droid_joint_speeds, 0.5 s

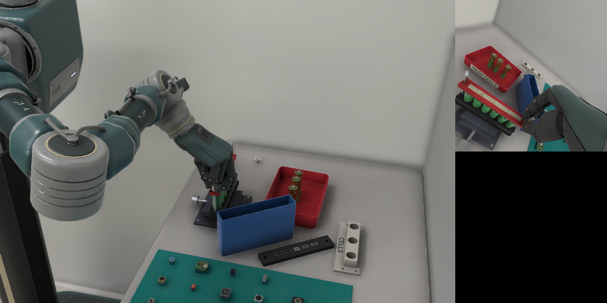R joints 85 42 -98 134 41 -88 97, 442 -52 927, 2 0 -100, 100 -4 2, 2, tips 15 37 125, 24 53 125, 6 57 125, -10 42 56, -22 42 51. Torso joints 682. Base. Camera 655 -917 1568, -18 83 -54, 98 21 0

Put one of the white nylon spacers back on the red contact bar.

[-0.02, -0.01, -0.01, -0.01, -0.03, 0.01, 0.00, 1.00, 0.001, -0.004, 0.002, 0.000, 0.000, 0.000, 0.000, 0.000, 0.000, 0.000, 0.000, 0.000, 0.000, 0.000, 0.000, 0.000, 0.000, 0.000, 0.000]
